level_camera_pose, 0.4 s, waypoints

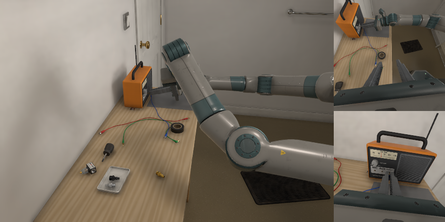R -74 639 1339, -94 30 16, 17 0 99, 7. L 72 458 929, 17 81 56, 98 -18 -4, 51. Base. Camera 1559, 0 49 87, 100 -1 0
R481660585406530516517500599007 L518614482517581556598482496051 B500500500

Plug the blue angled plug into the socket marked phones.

R480660585406530516517500599000
